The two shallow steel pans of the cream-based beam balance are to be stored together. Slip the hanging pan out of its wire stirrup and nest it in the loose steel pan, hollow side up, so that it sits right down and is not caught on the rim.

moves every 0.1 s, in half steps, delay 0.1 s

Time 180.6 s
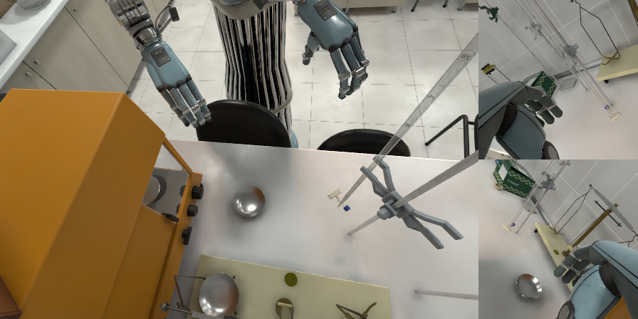C562 R450620354500600500553500415108t516523626i525655627m507655627r489656622l472656603e394585450 L534609356500600500447500585108t516477626i525345627m507345627r489344622l472344603e584548412

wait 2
Rr500494502l500499501
Rr499469502l501482512
Ri501500500r500424483l506440514
Rr501419455l509413485
Rr502448452l506429450
Rr502482471l503467448
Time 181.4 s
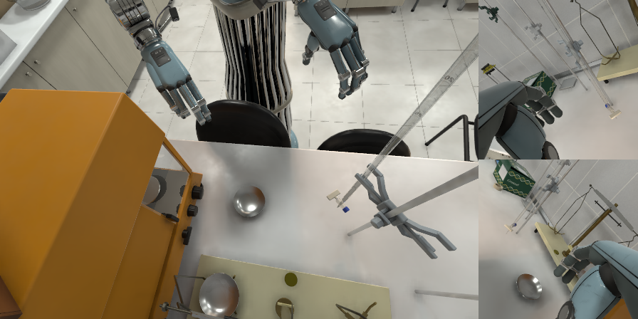C562 R450620354500600500553500415108t516523626i526655627m507655627r489571594l479576606e394585450 L534609356500600500447500585108t516477626i525345627m507345627r489344622l472344603e584548412

Rr501497492l501494474
Rr501499497l500501493
Rr500499497l501501496
Rl501500498
Rr500499497l501500498
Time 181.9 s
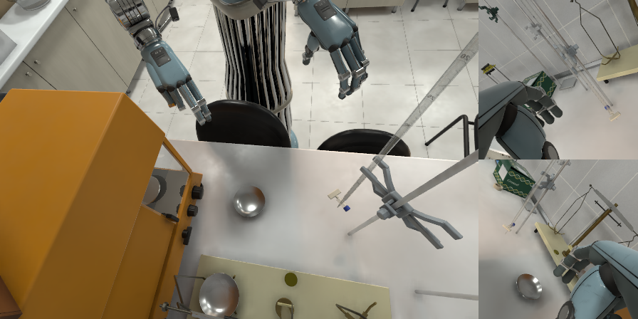C562 R450620354500600500553500415108t516523626i526655627m507655627r491564575l479561565e394585450 L534609356500600500447500585108t516477626i525345627m507345627r489344622l472344603e584548412

hold
Rr500500498
hold
hold
hold
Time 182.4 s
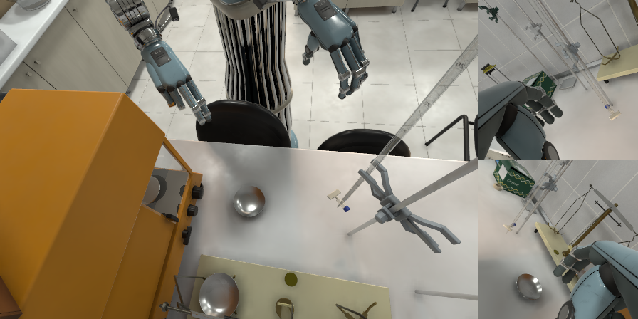C562 R450620354500600500553500415108t516523626i526655627m507655627r491563573l480561562e394585450 L534609356500600500447500585108t516477626i525345627m507345627r489344622l472344603e584548412

hold
hold
hold
hold
hold
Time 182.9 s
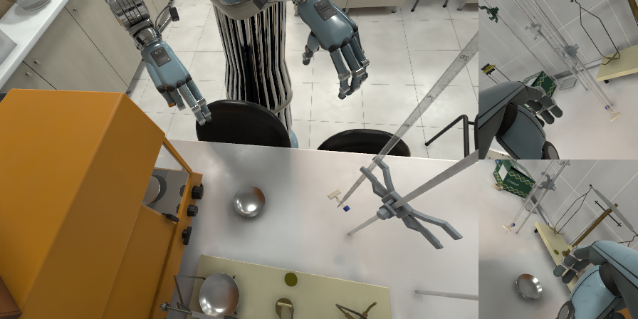C562 R450620354500600500553500415108t516523626i526655627m507655627r491563573l480561562e394585450 L534609356500600500447500585108t516477626i525345627m507345627r489344622l472344603e584548412

hold
hold
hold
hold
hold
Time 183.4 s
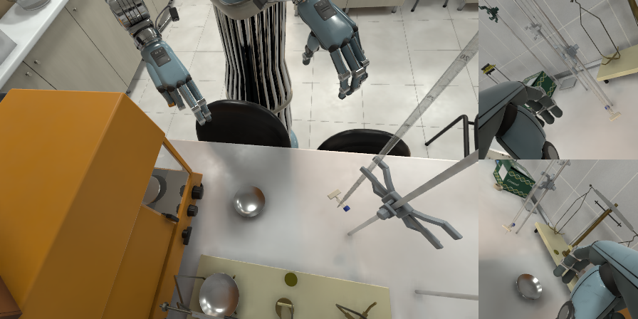C562 R450620354500600500553500415108t516523626i526655627m507655627r491563573l480561562e394585450 L534609356500600500447500585108t516477626i525345627m507345627r489344622l472344603e584548412

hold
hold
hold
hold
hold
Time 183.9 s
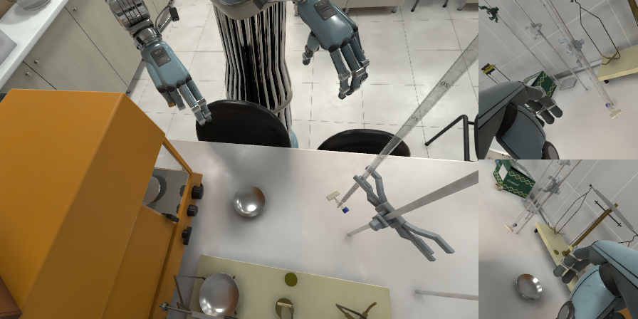C562 R450620354500600500553500415108t516523626i526655627m507655627r491563573l480561562e394585450 L534609356500600500447500585108t516477626i525345627m507345627r489344622l472344603e584548412

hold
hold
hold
R515502490t500507501i500489500m500489500 L518500505
R532504480500502500500t500509502i500488500m500488500 L536498509
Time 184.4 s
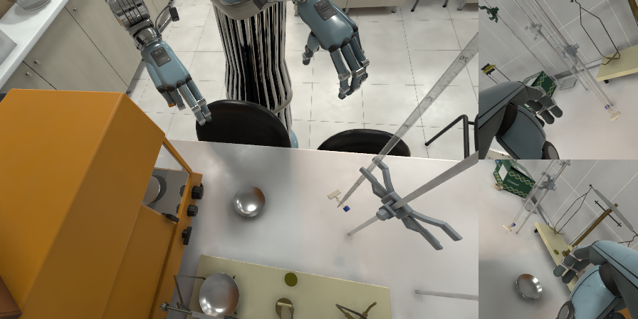C562 R451620353500600500553500415108t516523626i526655627m507655627r491563573l480561562e395586448 L534609356500600500447500585108t516477626i525345627m507345627r489344622l472344603e585547413

R551506468500504500500t500511500i500488500m500488500 L557498512
R567508460500506500500t500511500i500488500m500488500 L577500516e554478551
R578510446498512501500t500511500i500488500m500488500 L590500520e561472566
R580510436498518501500i500488500m500488500 L596498522e563474578
R569506432500526500500i500488500m500488500 L597496521e555472580
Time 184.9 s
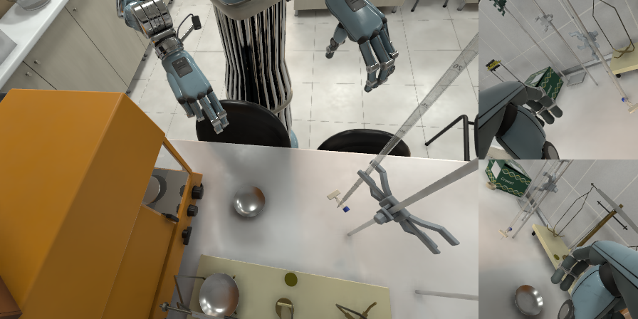C562 R465622344500600500548500412081t516538629i526635627m506635627r491563573l480561562e406600434 L551609360500600500447500585108t516477626i525345627m507345627r489344622l472344603e597543424

R554502433501532502500t500505498i500488500m500488500 L595498520e545472578
R539500439501534502500t500506500i500488500m500488500 L582496518e533474568
R527500442500534500500t500511500i500488500m500488500 L565498515
R517502445500536500500t500512500i500490500m500489500 L544498512
R513500445498536501500t500512499i500495500m500495500 L525498506
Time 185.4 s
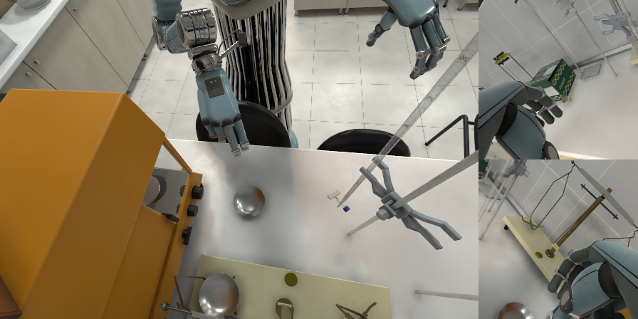C562 R480623324500600502518502402048t516550628i526614627m506614627r491563573l480561562e436612413 L576608365500600500447500585108t516477626i525345627m507345627r489344622l472344603e609536446

R510500439494534501500t500512499i500497500m500497500e542498448 L512500501
R504498431490532503500t500512499e525492443
R495496422484530503500t500501500i500497500m500498500r500500499e531492454 L498500501
R492496419477526503500t500507500i499494499m500494499r500500497l501500498e532492464
R487494419471520505500t500502500i500499500m500499500r500500499l501500500
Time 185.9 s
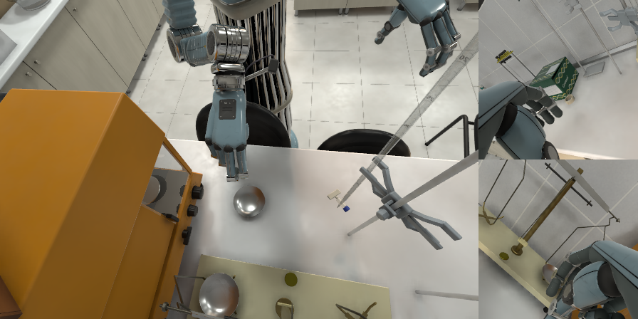C562 R482622305498600493486493401028t516564627i526608627m506609627r491563572l480561562e446611400 L578608365500600500447500585108t516477626i525345627m507345627r489344622l472344603e609535447

R482494422468514507500t500510499i499496499m500496499r500500497l500500498
R478496424465508506500t500502499i500503500m500503500r500500501l500500502
R473496426465504506500
R472496429464502509500l501500502
R473496431464502509500
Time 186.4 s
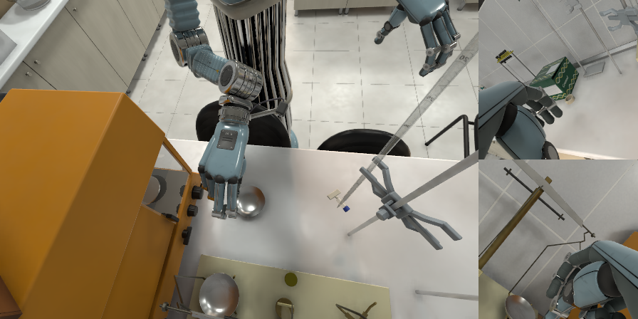C562 R477621284491594467477466409022t516569626i525608627m506608627r491563572l479561562e448609395 L578608366500600500447500585108t516477626i525345627m507345627r489344622l472344603e609535447

R474498433466502508500
R474498435466502508500t499493500e501484466
R476500443472502507500t499496501
R480500454478500506500t500497501
R486500471484500503500t501504498
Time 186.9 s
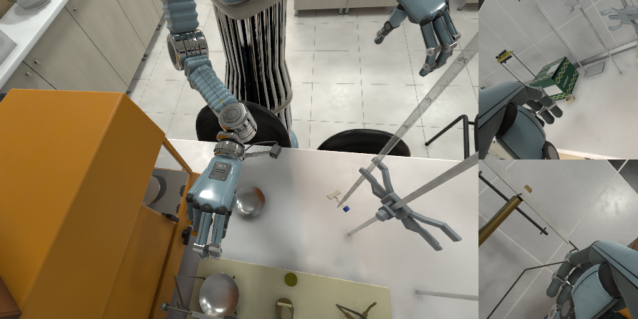C562 R470618263483577439479437425028t515564629i525609627m506609627r491563572l480561563e449604385 L578608365500600500447500585108t516477626i525345627m507345627r489344622l472344603e609535447

R492500484490500503500
hold
R497502499
hold
hold
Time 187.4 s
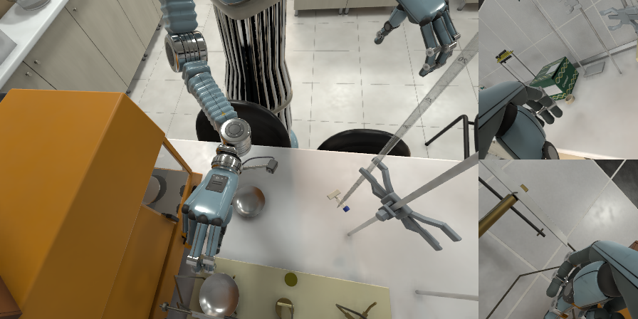C562 R469618259482573434481432430023t516569626i525609627m506609627r491563572l480561563e449603383 L578608366500600500447500585108t516477626i525345627m507345627r489344622l472344603e609535447

hold
L500500500
R500510500e503510501 L500508500e502536513
R500524500e505526502 L500524500e503576523
R501536502e505538502 L501538502e501594524
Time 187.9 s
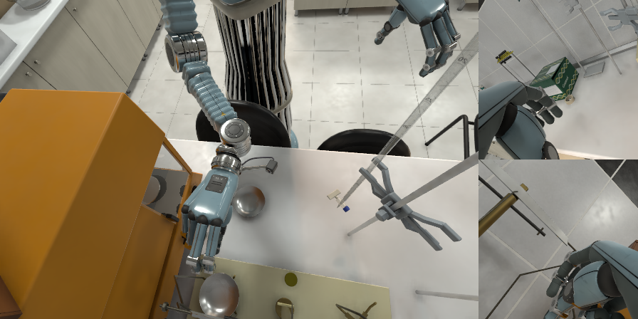C562 R468619259482573434481432429023t516569626i525609627m506609627r491563572l480561563e449604383 L578609365500600500447500585108t516477626i525345627m507345627r489344622l472344603e610539448

R501544502e504540500 L501546502e498598523
R498550501e504540500 L498548501e494594521
R497544499e504540500 L498544501e494580514
R500538500e502540499 L500540500e495570512
R501536502e502540499 L500538500e495570512
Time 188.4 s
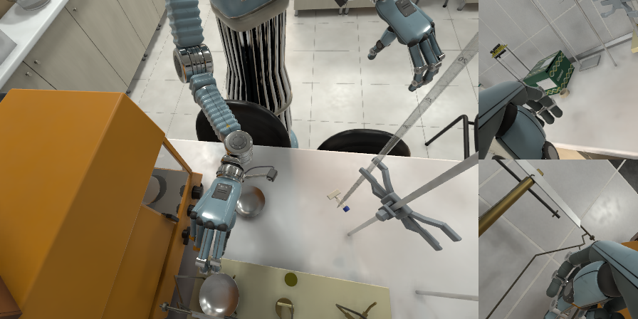C562 R468632259482573434481432429023t516569626i525609627m506609627r491563572l480561563e450615384 L578621366500600500447500585108t516477626i525345627m507345627r489344622l472344603e609564454

R500538500e502540499 L500538500e494568510
R500538500e502540499 L498538501e494566510
R500536500e503540501 L498538501e493566508
R498536501e503540501 L500536500e493568508
R499536503e501540502 L500536500e491572509
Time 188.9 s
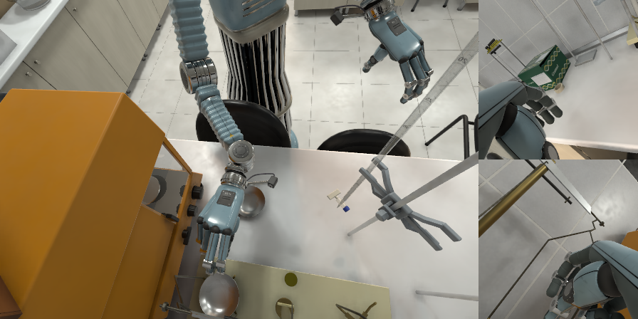C562 R469642259482573434481432429023t516569626i525609627m506609627r491563572l480561563e450626384 L578632365500600500447500585108t516477626i525345627m507345627r489344622l472344603e607583456

R501536502e503540501 L498538501e487578511
R500532500e503540501 L499532503e485578510
R500518500e503536501 L501520502e486568507
L500506500e487544504
Le493518504
